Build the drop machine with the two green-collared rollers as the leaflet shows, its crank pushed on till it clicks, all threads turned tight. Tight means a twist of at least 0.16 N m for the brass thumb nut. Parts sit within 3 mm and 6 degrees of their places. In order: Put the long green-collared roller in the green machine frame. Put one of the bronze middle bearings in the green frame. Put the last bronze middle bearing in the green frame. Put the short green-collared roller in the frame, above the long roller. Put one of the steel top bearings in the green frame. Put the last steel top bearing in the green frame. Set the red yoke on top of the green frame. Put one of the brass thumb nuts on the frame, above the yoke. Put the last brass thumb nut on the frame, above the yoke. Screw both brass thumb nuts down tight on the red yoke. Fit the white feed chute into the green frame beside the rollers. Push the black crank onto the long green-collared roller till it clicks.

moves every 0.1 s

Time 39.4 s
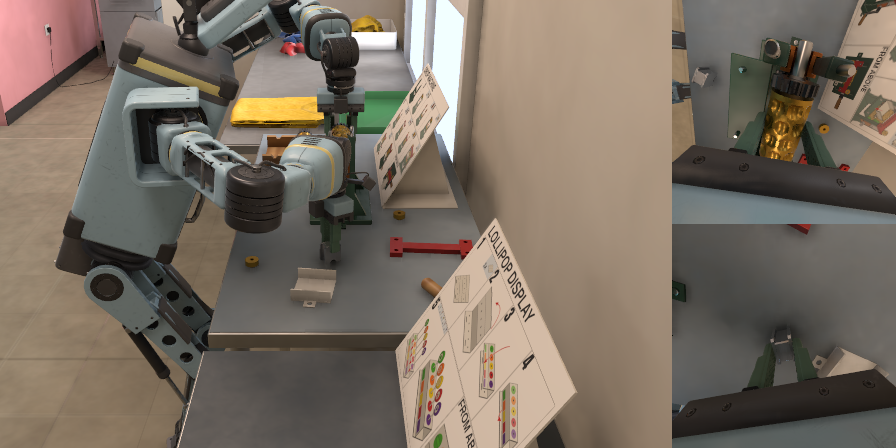C527 R497688586499600502551502414025e467626514 L503654655500600500600500500049e471585724

L499498500e500499499
Le500500500
hold
L500495500
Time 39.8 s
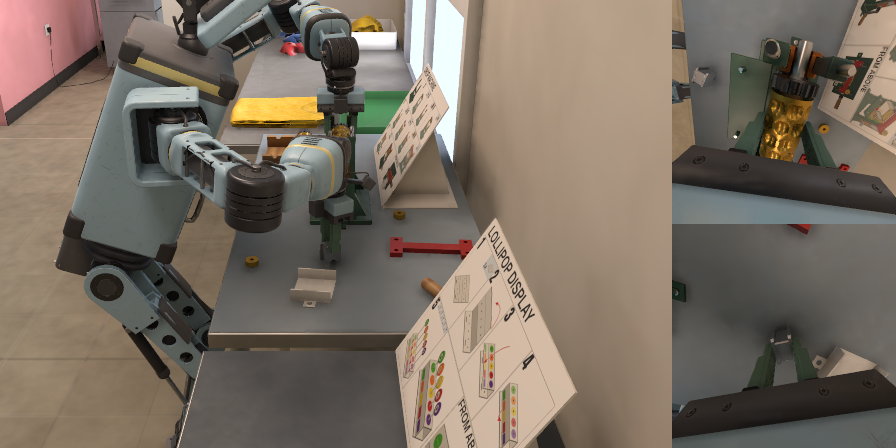C527 R497688586499600502551502414025e467626514 L503654655500600500600500500049e471586724

hold
hold
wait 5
L499495500500500500511
L499501500
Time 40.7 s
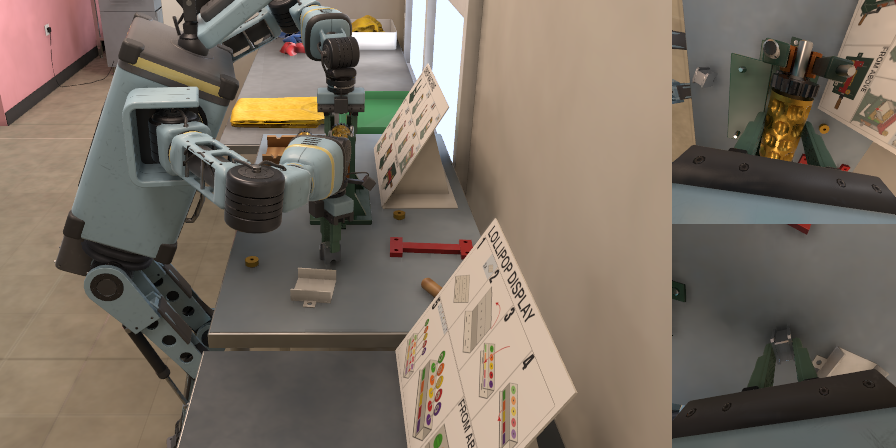C527 R497688586499600502551502414025e467626514 L503653655500600500600500500055e471585724

L499504500
L499506501
hold
R500494500 L499495500
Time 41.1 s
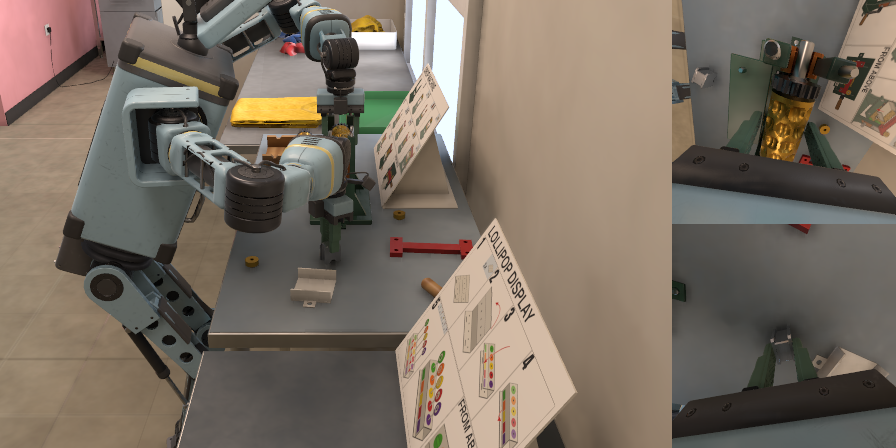C527 R497688586499600502551502414025e467626514 L503654655500600500600500500060e471586724

R500483500500501500500 L499486499500500500481
R501467505500504499500 L500478500
R501455511499507499500 L499473501
R501449518499510500500 L491471500
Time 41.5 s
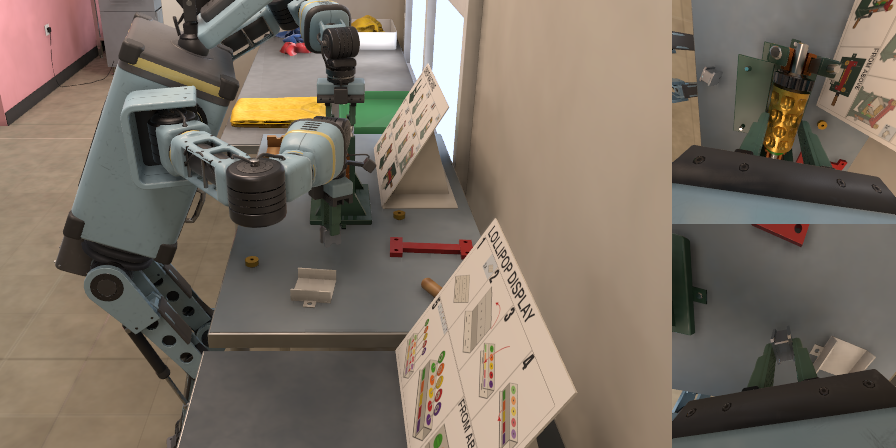C527 R498676588500600501545501411025e469622516 L503646655500600500600500500041e469583724

R501450524500512500500e522477518 L480478500
R500452525500513500500 L469491501500502500500
R499451523500514500500 L460505501500506500500e491490510
R499451523500514500500 L457517501500509500500
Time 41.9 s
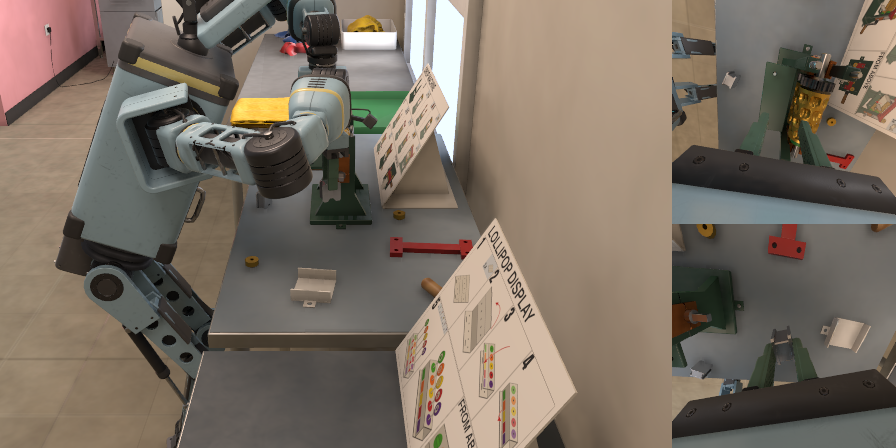C527 R497654598500600501527501404025e478612524 L490642655500600500600500496041e465578727

R500452526500514500500 L458524501500510500500
R502457532500513500500 L461529501500511501500
R505462538500512500500e520470538 L463532501500512501500
R508469543500509499500e518470541 L465535501500512500500
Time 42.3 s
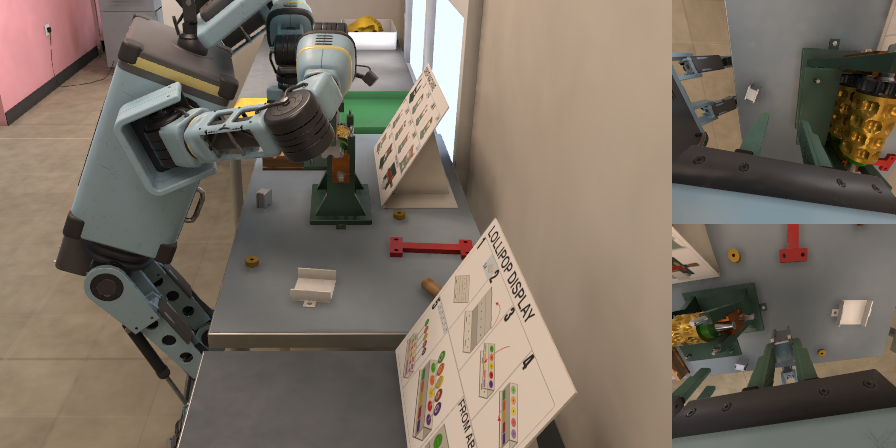C527 R498635612499600500507500400025e486600538 L473654654500600500598500479041e466579729

R509474546500507499500 L466536501500512500500
R509480546500504500500 L468536501500510500500e508508490
R509486543 L470536501499508500500e507507486
R507494531e505486529 L477530501499505500500
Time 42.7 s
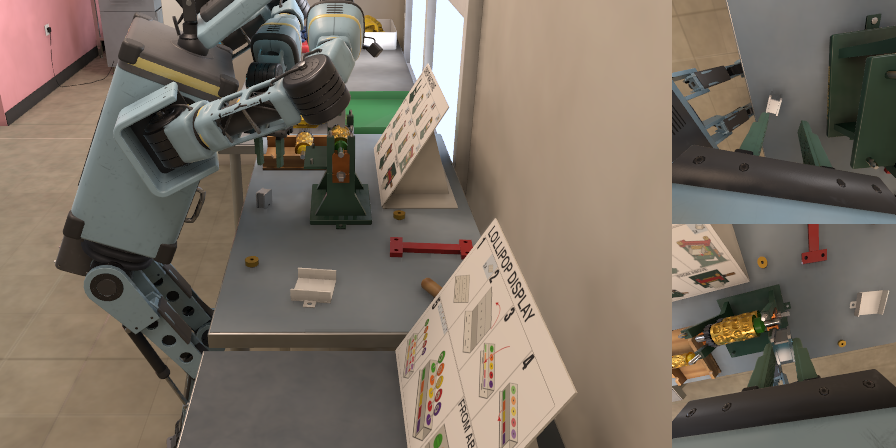C527 R502626632499600500500500400025e493591558 L458670655500600500593500464041e469583724

R503502516e499488513 L486521501
R501504506e498494503 L493512499
L498505499
hold
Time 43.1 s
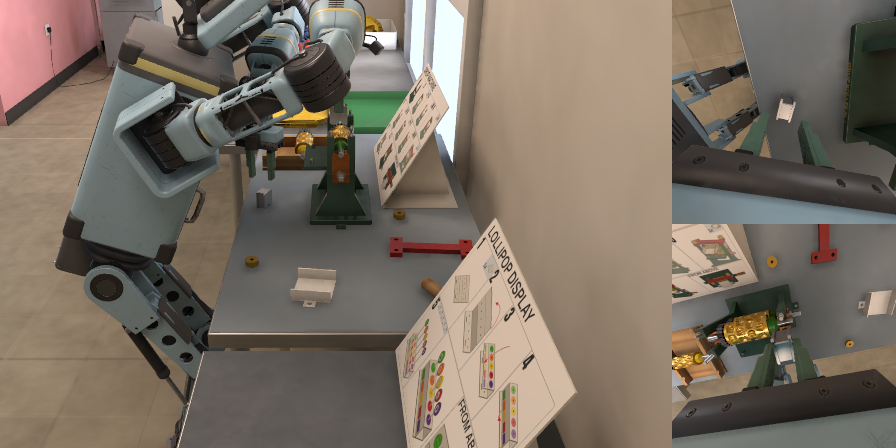C527 R502627637500600500500500400025e493588562 L454676655500600500593500463041e471585721

hold
hold
hold
hold
R500499499 L501500500
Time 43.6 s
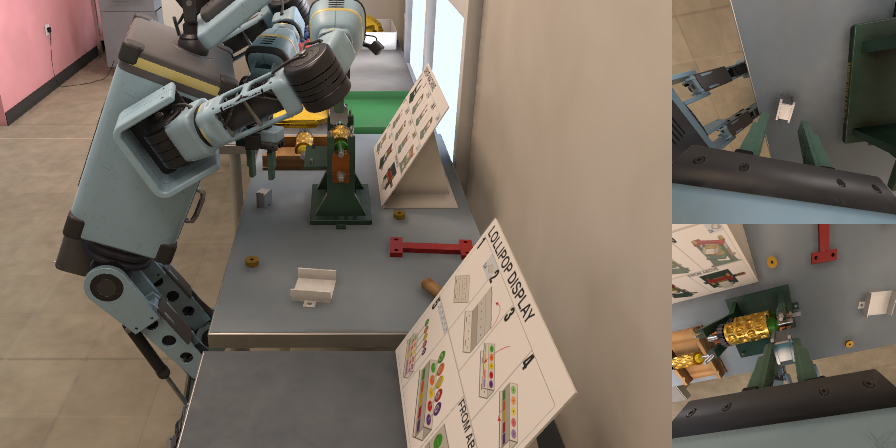C527 R502627637500600500500500400025e493588562 L454676655500600500593500463041e471585721

hold
hold
R500501500 L500501500
R501507499500501500500 L500507500
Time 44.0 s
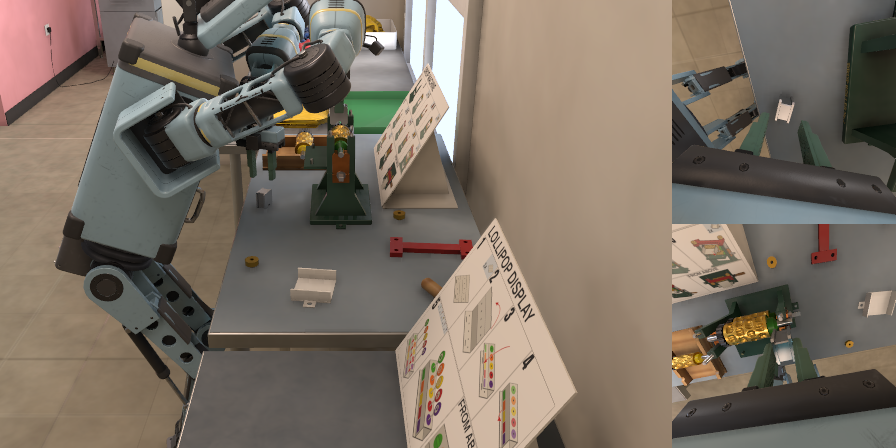C527 R502628637500600500500500400025e493588561 L455677655500600500593500463041e471585721

R503514499501501500500 L500513500501501501500
R504517499 L500520500
R502517499 L501524500
R501517500 L501520500
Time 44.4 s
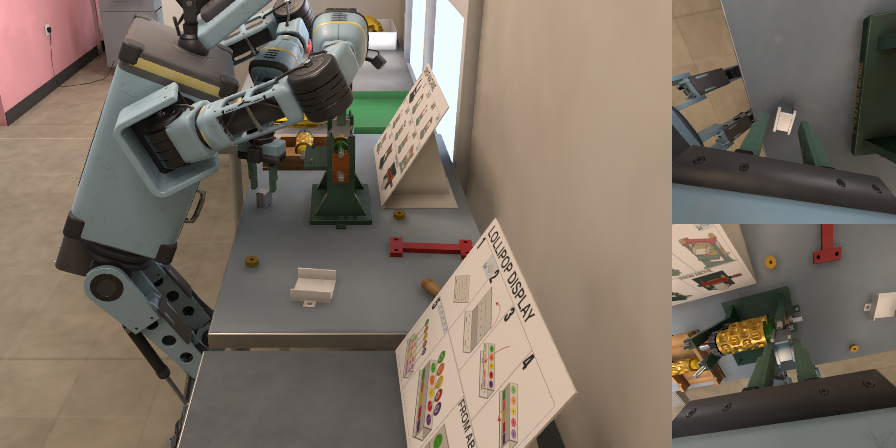C527 R504635636500600501500501400025e494592560 L455686655499600501593501462041e474590718

R500518501 L500513500500500500474
R500519500 L500507500
R500517500e501504498 L500504499
R500513500
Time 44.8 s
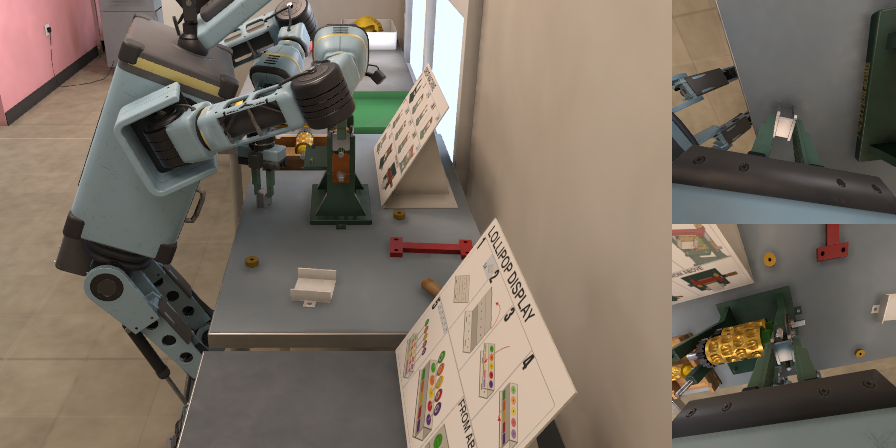C527 R504643636500600501500501400025e495595559 L455688655499600501593501462024e475592717

R500508500
R500504500 L500502500
hold
hold
R500501500500500500510 L500492500
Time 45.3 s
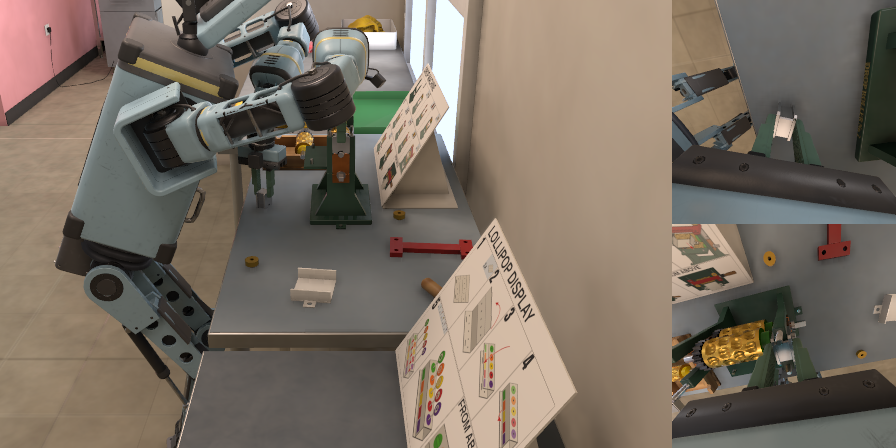C527 R503645636500600501500501400025e495596559 L455688655499600501593501462024e475592717

L501480500e493486506
R500499500 L505465502e488479515
R500497500 L510455504500501500500e486480523
R500490500 L516453506500507500500e486483528
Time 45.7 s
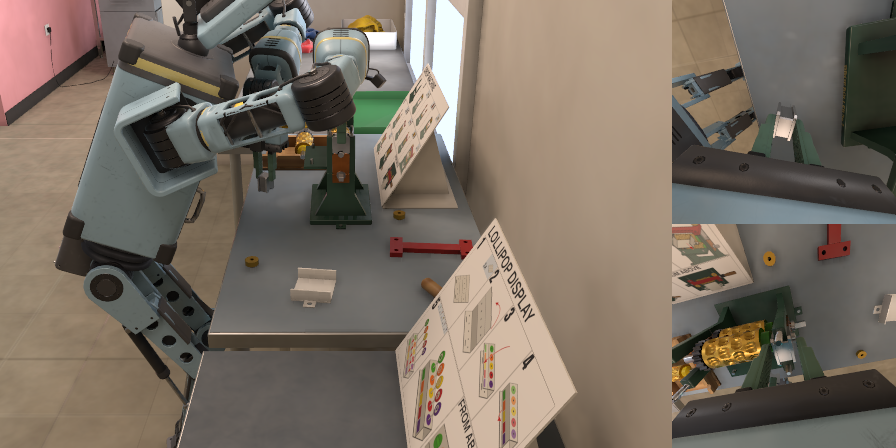C527 R504644636499600501500501400035e495596559 L457675656499600501592501462024e471585723

R500482500 L521455508500513500500e487488529
R503475498 L524456509500518500500e489494526
R508473494500500500511 L523455509500521500500e490496522
R518479485500501500500 L521454507500524500500e491496516
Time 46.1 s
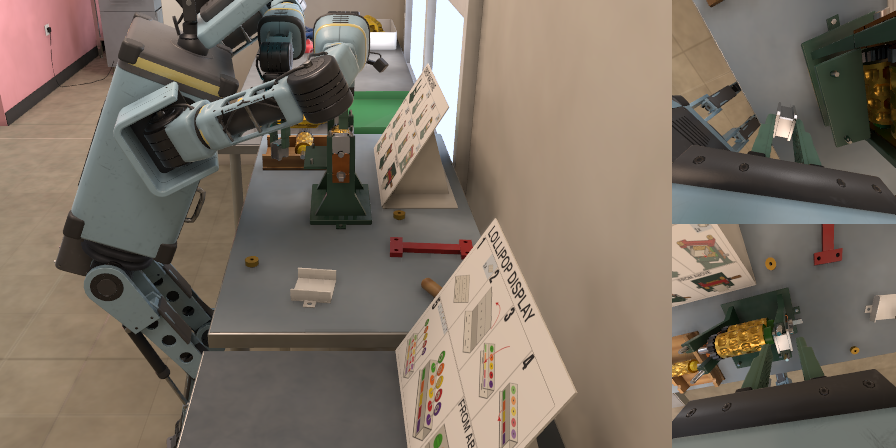C527 R505634635500600502500502400036e494592559 L467655660499600500580501440024e465581735

R528489477 L519454506500526500500e492495511
R534504471500501500500 L520454506501527499500
R536517470500502500500 L523455507501528499500
R534526471499502500500 L528461510500528500500
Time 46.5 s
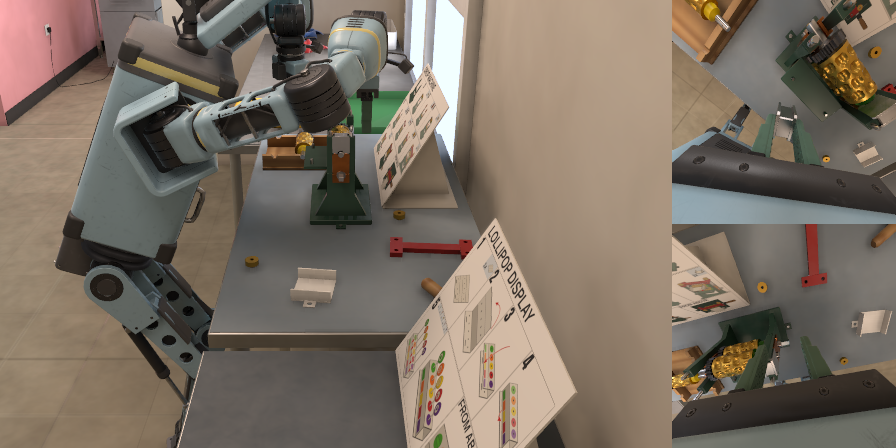C527 R520635624499600502497501400046e493596552 L476634663500600501549501413024e463580739

R532530473499502500500 L534467513500526500500
R531533474499502500500 L540477516500524500500
R530535475500502499500e499516490 L543486517501523500500e505508500
R528537476500502499500 L541496516501519500500
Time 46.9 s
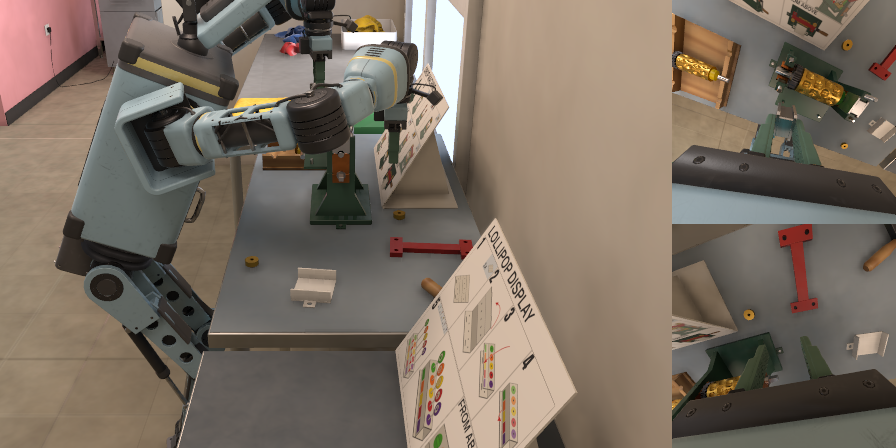C527 R534650613500600501495501400046e493604547 L493624670499600500513500401024e464584740

R527537477500502499500 L535503513500514499500
R526539478500502500500 L521508508500507499500
R526540479 L509508503
R524539480500501499500 L502505500
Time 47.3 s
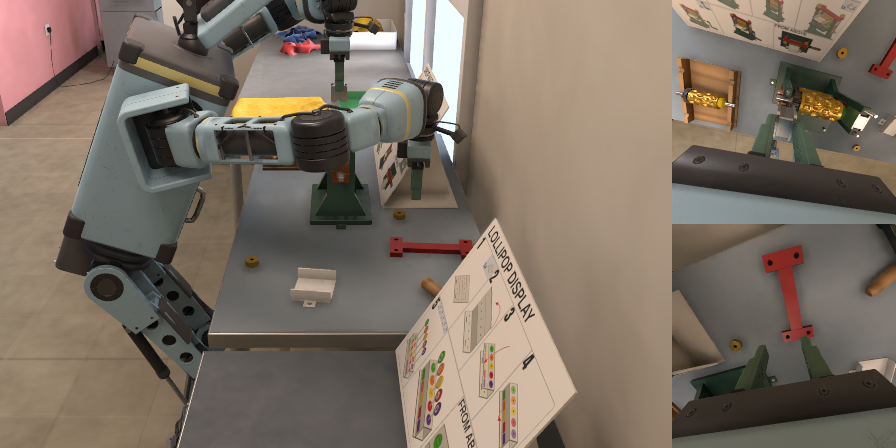C527 R546667603499600501492500400046e494613546 L503626674500600500501500400024e467588740

R521537482 L500502500
R515530487 L500500500
R509521493 L500499500500501500500
R504510498
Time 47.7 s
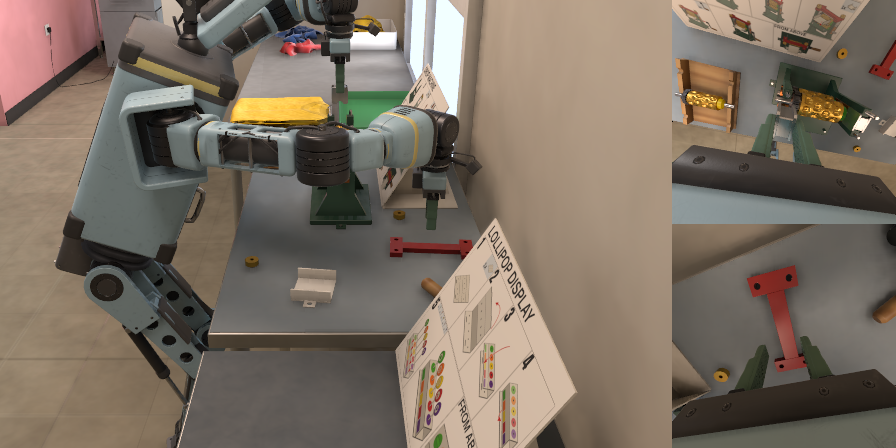C527 R553680597500600501491501400046e495619546 L503627674500600501500501400024e467588740

hold
R500500500
L500500500
hold
hold
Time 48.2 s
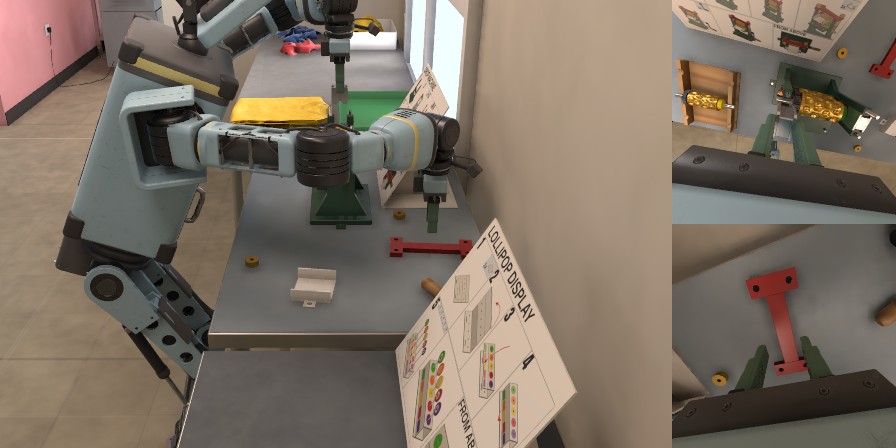C527 R553681597501600500491500400046e495620546 L503627674500600500500500400024e467588740

hold
R500499501
hold
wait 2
R500507499 L501507500
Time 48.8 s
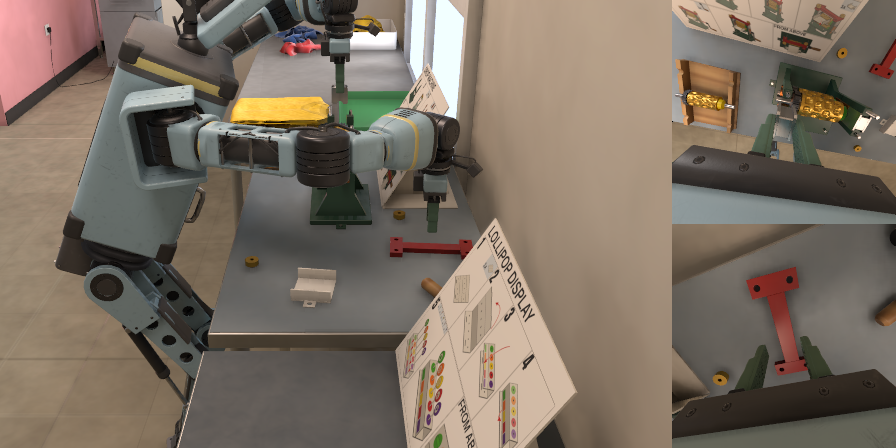C527 R553681597501600500491500400046e495620546 L503627674500600500500500400024e467588740

R501516499500500501500 L501515499
R502525499e502509503 L502518499
R502528499e502509503 L501517500
R501523499 L500517501
